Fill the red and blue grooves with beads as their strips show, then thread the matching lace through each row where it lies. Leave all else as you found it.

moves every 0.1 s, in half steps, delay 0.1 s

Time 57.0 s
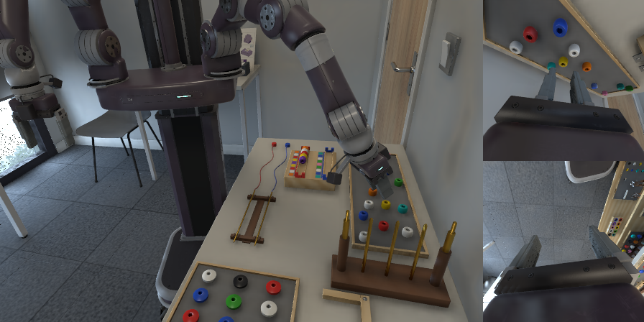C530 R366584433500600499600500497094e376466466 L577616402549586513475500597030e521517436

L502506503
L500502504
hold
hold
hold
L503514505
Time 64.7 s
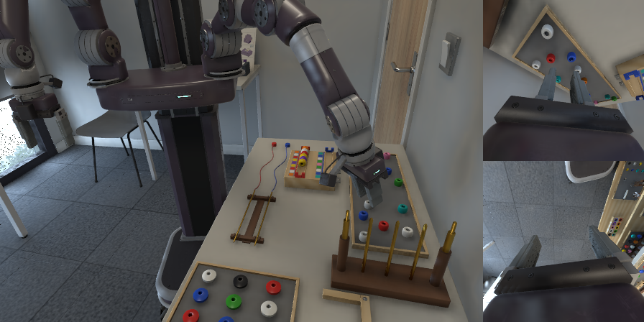C530 R366584433500600499600500497094e377466466 L565612389539591514467500594030e517516428

L512526486502510487500
L508516498
L505508504
L501504506
hold
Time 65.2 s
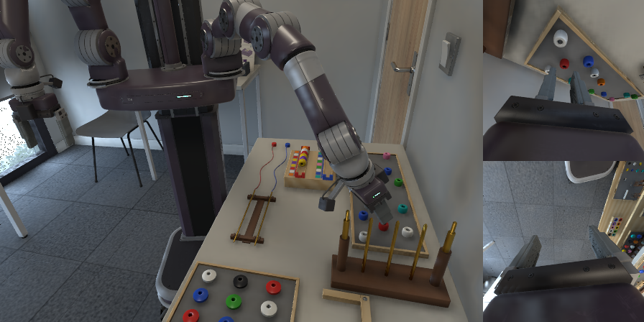C530 R366584433500600499600500497094e376466466 L569618384550586512475501597030e515526425

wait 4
L499498503
hold
hold
L504512502
L509528504
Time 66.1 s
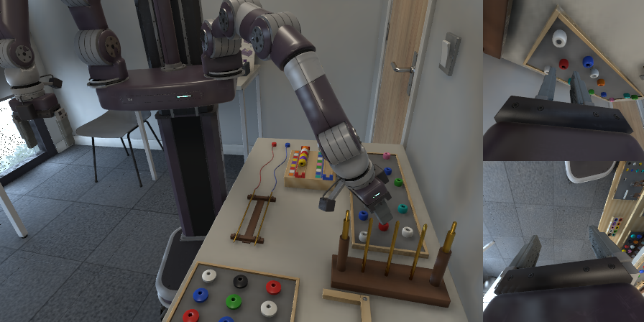C530 R366584433500600499600500497094e376466466 L569618384550586512475501597030e515526425

L511534503
L509530504
L505522504
L501512502
L501506502
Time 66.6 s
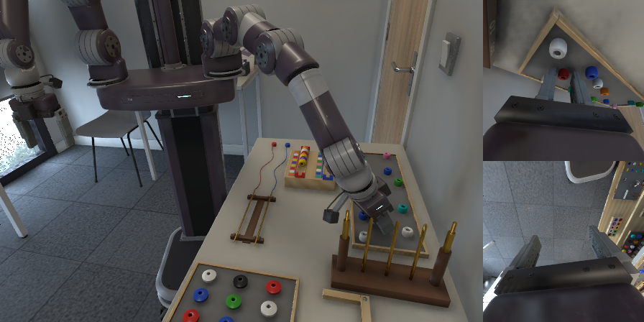C530 R366584433500600499600500497094e376466466 L571627385550586513475500597030e517534425

L500500500500500500488
hold
hold
hold
L498494504
L497482507
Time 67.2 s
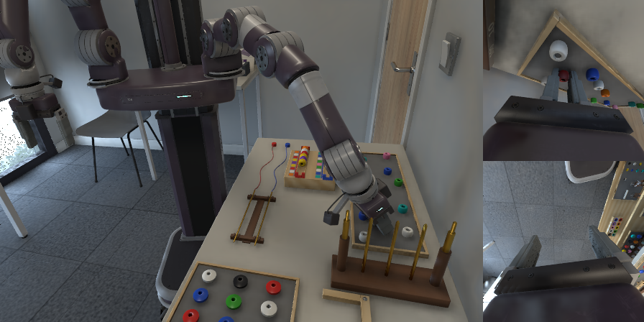C530 R366584433500600499600500497094e376466466 L572627384550586513475500597021e517535425

L495468510498498504500
L486456523495488515500
L478450537491476528500
L470450551486468539500
L462454560481462546500
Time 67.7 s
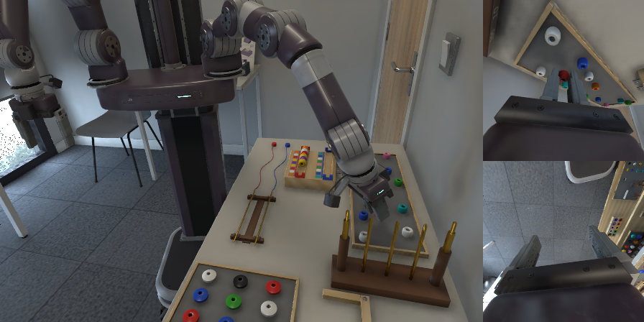C530 R366584433500600499600500497094e376466466 L569619389539591513467501594021e519523428

L457462568477458547500
L454466574472458547500
L451470578471460541500
L451474578472464535500
L450480579474468530500
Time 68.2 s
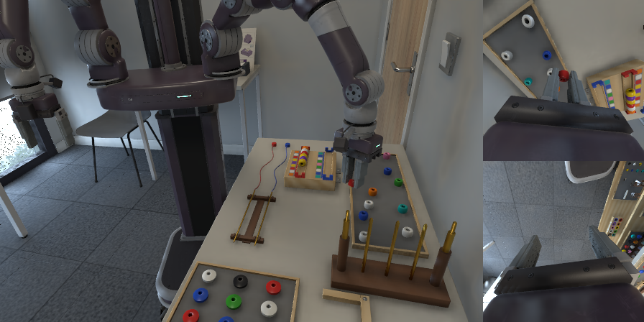C530 R366584433500600499600500497094e376466466 L558610407498600497435501576021e527501444

L451486578474472527500
L455490573477476523500
L458494567476478519500
L459498564475476517500
L462500560474474518500
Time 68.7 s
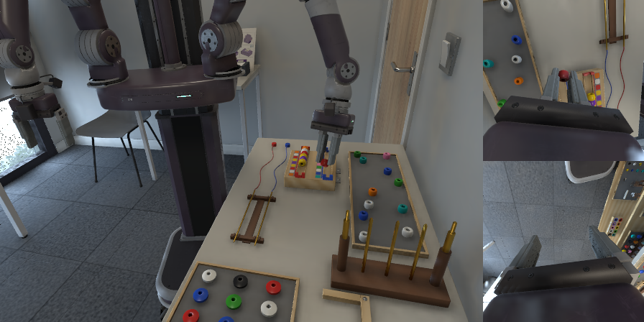C530 R366584433500600499600500497094e376466466 L546606427480593470418501557021e529492462

L462504558469472519500
L466510553465470519500
L475514543465470516500
L482518532471476510500
L486528520484486505500
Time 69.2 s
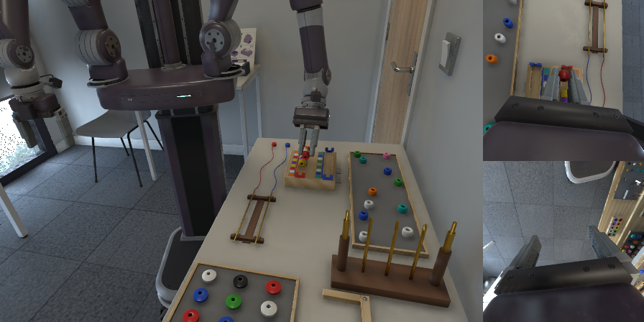C530 R366584433500600499600500497094e376466466 L537609441478576439406500533021e532498482

L489540513494494501500
L495536508
L499528505
L501516502
L498508501
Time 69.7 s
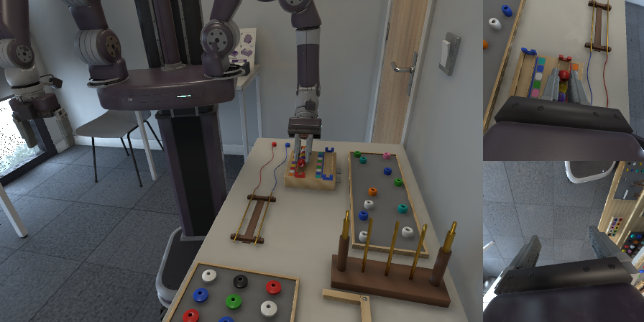C530 R366584433500600499600500497094e376466466 L535617445481570432404500527021e535509487

L500502504
L500500507
L500500507
hold
hold
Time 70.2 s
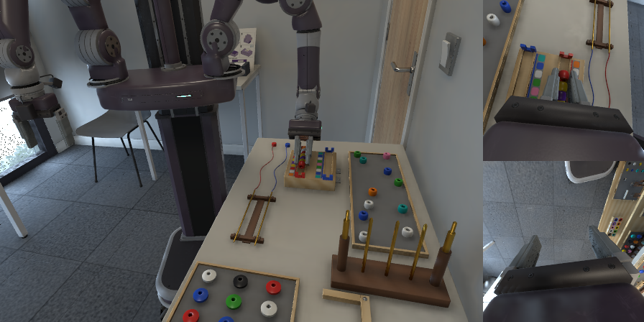C530 R365584433500600499600500497094e376466466 L535619445481571432404500527021e535510487

L500498504
hold
hold
hold
L499500503500500500509
hold
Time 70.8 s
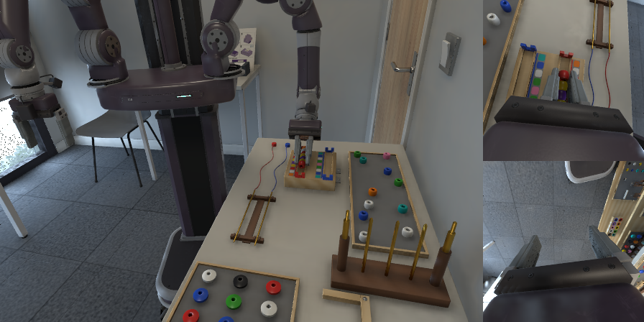C530 R366584433500600499600500497094e376466466 L535619446481571432404500527021e536510487

hold
hold
L500490500
L499476498503502501500
L503466493510506497500
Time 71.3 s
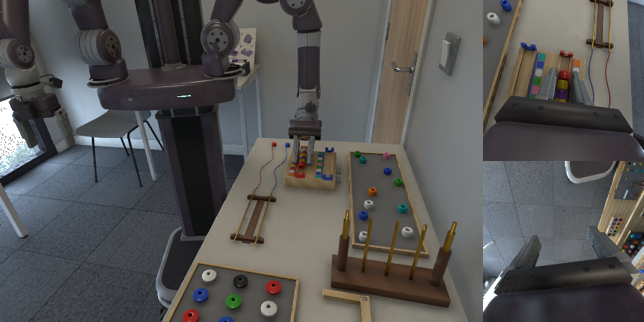C530 R366584433500600499600500497094e376466466 L536618446481571432404500527030e536510487

L510462485521512492500
L515462475533520489500
L523466465543524486500
L531472458541522483500
L533478454532520483500
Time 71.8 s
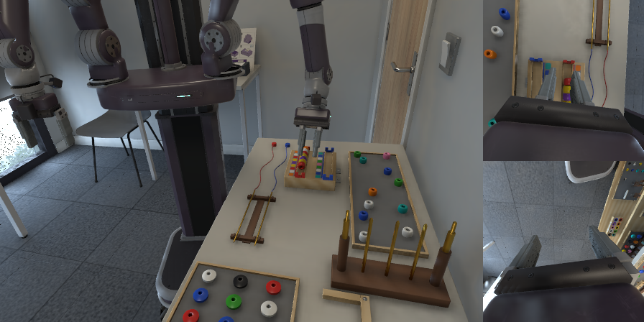C530 R365584433500600499600500497094e376466466 L539609441479586453408500540030e530494476

L532484455524516486500
L533490457521512488500
L533494454521512488500
L536498451521512488500
L538502447523514484500
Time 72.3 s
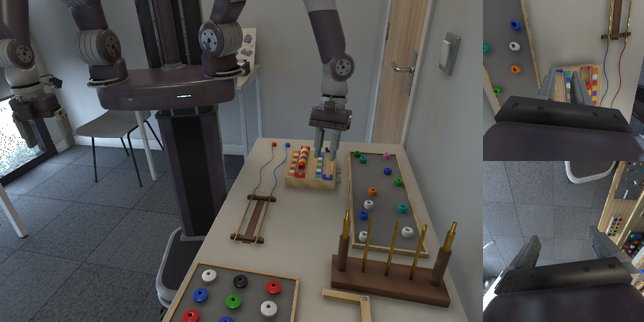C530 R366584433500600499600500497094e376466466 L548605428487597479415500553030e529489460

L542506445525518480500
L542512445530520475500
L541516448535524469500
L539520453538528463500
L538524459539530456500
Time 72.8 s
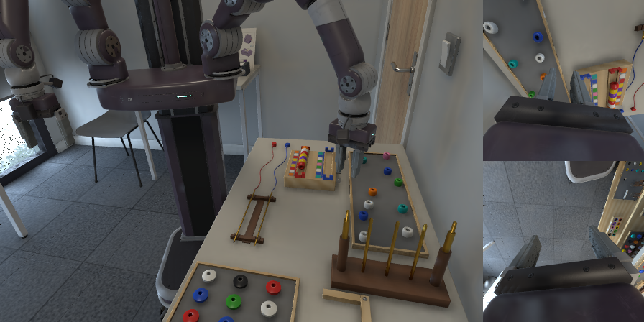C530 R366584433500600499600500497094e376466466 L559608412505600506426499567030e527498442

L533524466536528455500
L523524477528524462500
L515524486517516474500
L511524496506508487500
L507518503502502496500
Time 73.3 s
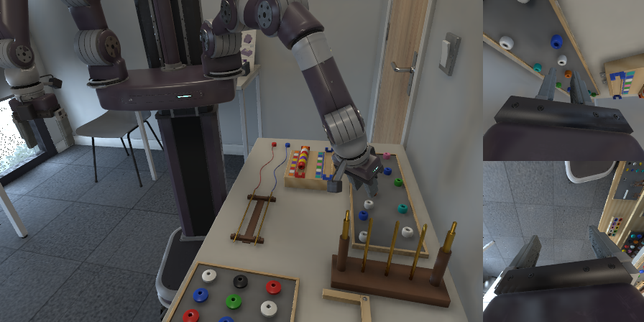C530 R366584433500600499600500497094e376466466 L567615403541587528443500582030e519516428

L502508503
L499502503
hold
hold
hold
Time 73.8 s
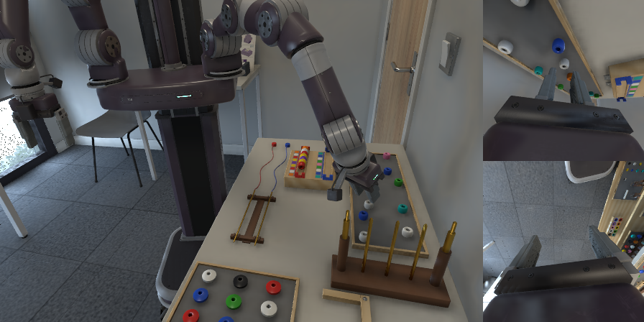C530 R366584433500600499600500497094e376466466 L568618403542586529444500583030e519519428

L502514503
L506530506
L507534508
L507532508
L504522507
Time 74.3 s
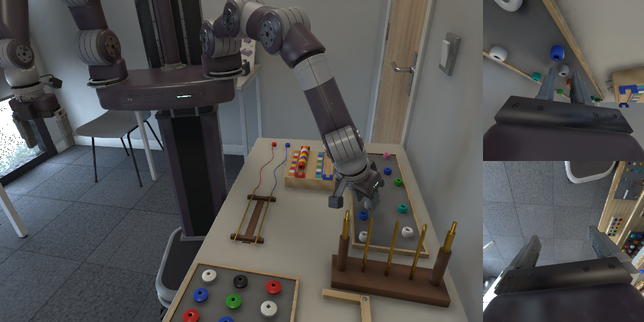C530 R366584433500600499600500497094e376466466 L570624404542586529444500583030e520524428

L501514506
L501504502
L500500500499500498488
L498498501
hold
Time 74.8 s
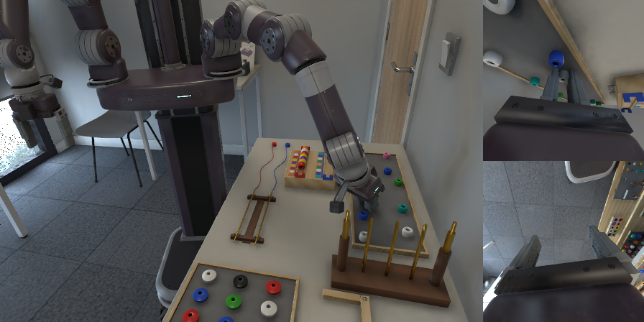C530 R366584433500600499600500497094e376466466 L570627404543586529444500583021e521527428

hold
hold
L496486505498498504500
L492470510495494510500
L484462516485486521500
L477462523475478532500
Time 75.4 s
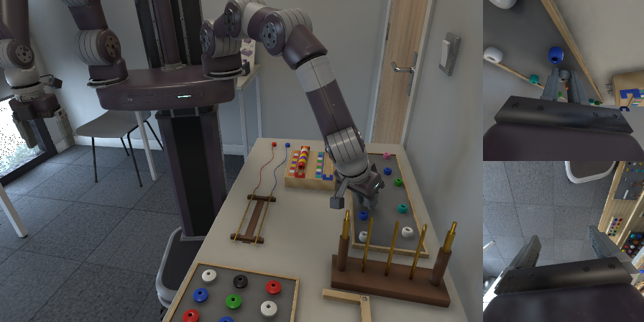C530 R366584433500600499600500497094e376466466 L570625405539588528442500581021e522523429

L469462530467474538500
L463464536464472540500
L459468541464472538500
L456472543466476532500
L454476544469478526500
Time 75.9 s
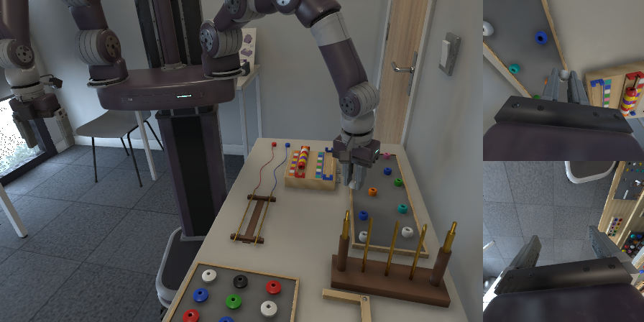C530 R366584433500600499600500497094e376466466 L561616413505600505425500566021e530504442

L453478547471480522500
L455482546475484517500
L457484545477486516500
L457488542479488515500
L458490539480488514500
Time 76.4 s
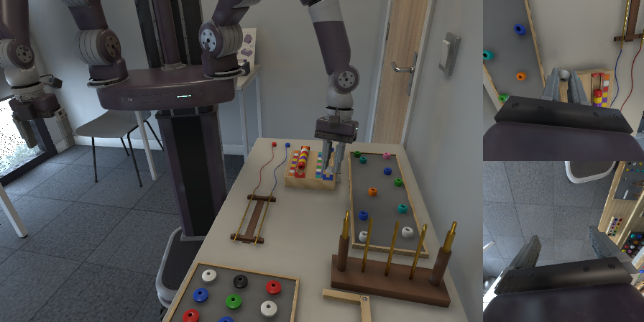C530 R366584433500600499600500497094e376466466 L549611425488597479415501553021e531493456

L460494538478486513500
L462496537474484515500
L462498537466482518500
L465500535461478516500
L473504528462478514500
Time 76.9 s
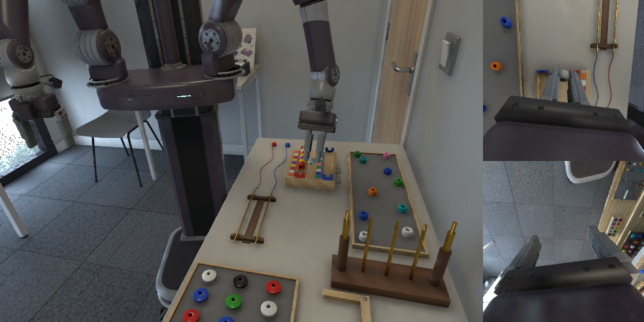C530 R366584433500600499600500497094e376466466 L539610435480587454408499540021e531494471

L477508521468484510500
L485520514480490505500
L490532511490494503500
L495532508
L498526504
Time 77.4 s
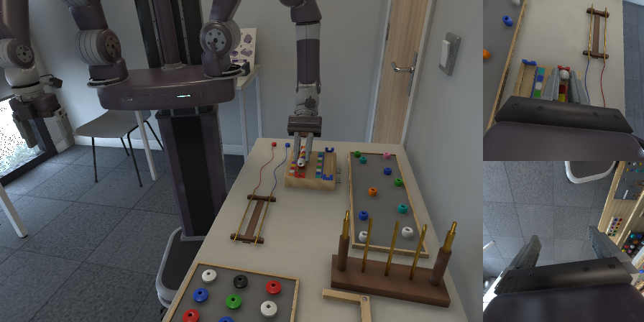C530 R366584433500600499600500497094e376466466 L534614440481571432404500527021e534506483

L498516501
L499508503
L500502504
L501500506
L501498506
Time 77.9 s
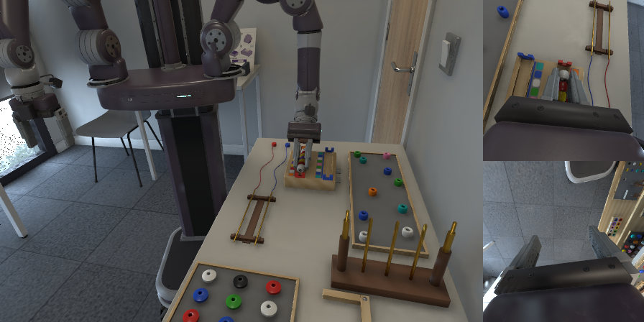C530 R366584433500600499600500497094e376466466 L534619441481571432404500527021e536510483

L501498506
hold
hold
hold
L499498503500500500510
L499498503500500500509
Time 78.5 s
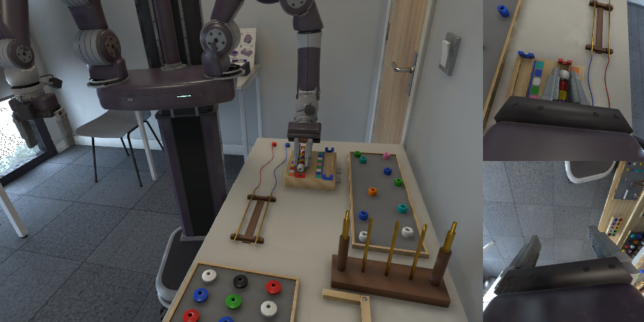C530 R366584433500600499600500497094e376466466 L534619442481571432404500527021e536510484

hold
hold
L500492500
L502478499502502499500
L505468497508506498500
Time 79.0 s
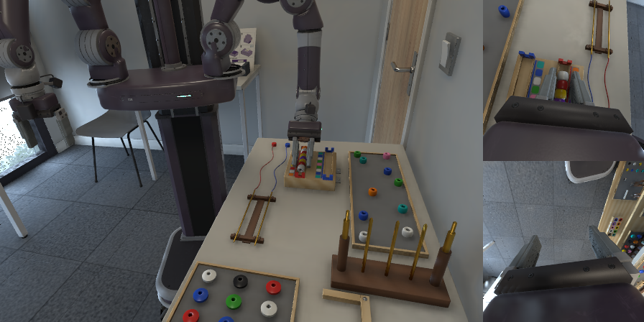C530 R366584433500600499600500497094e376466466 L534618442481571432404500527030e536509484

L509464492519510496500
L520464486529516490500
L528466481540522485500
L537470476541524483500
L541478471535522484500
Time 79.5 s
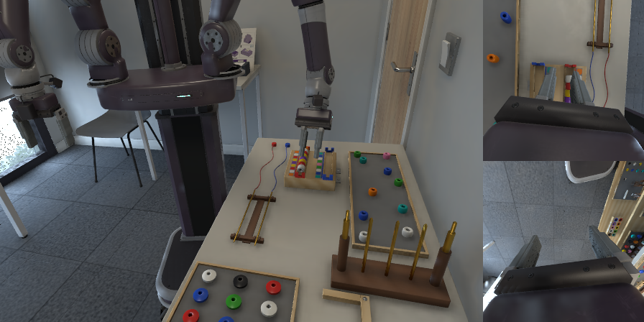C530 R365584433500600499600500497094e376466466 L540608438480587455408500540030e531495475

L544484472528518485500
L542490473524514486500
L545494471524514486500
L549498468525514483500
L551502469526516482500
